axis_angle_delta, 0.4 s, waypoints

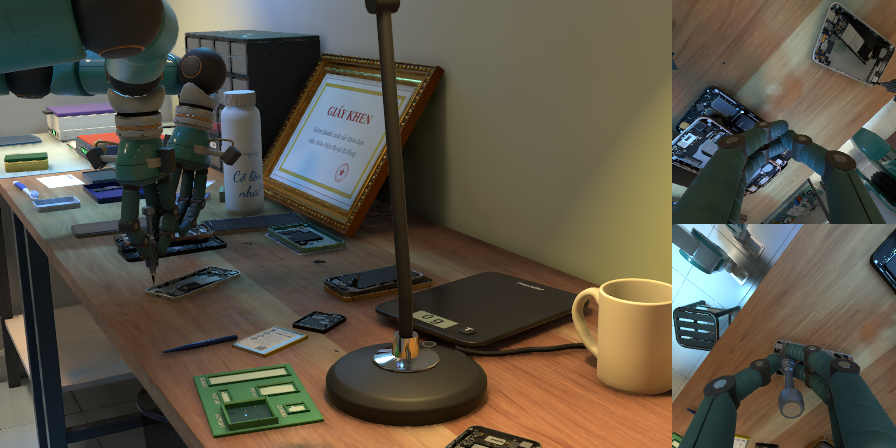R 472 -77 65, 1 0 -100, 72 69 0, 4, tips 0 -11 144, 12 10 146, -12 11 146. L 552 70 52, -28 -13 -95, -70 -65 30, 0, tips 0 5 145, 12 -3 147, -12 -5 146. Base. Camera 172 -1256 391, 43 87 -25, 90 -45 -2

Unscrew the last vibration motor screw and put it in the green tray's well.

right position: 0.2 -0.1 -0.2; rotation: -0.01 0.01 1.00 33.3; gripper: 0.0; thumb: 0.0 1.9 -0.9; index: 0.0 -1.5 -0.7; middle: 0.0 -2.0 -1.0
left position: 0.0 0.0 0.0; thumb: 0.0 -0.2 0.0; index: 0.0 0.2 -0.1; middle: 0.0 0.1 -0.1
base: 0.0 0.0 0.0
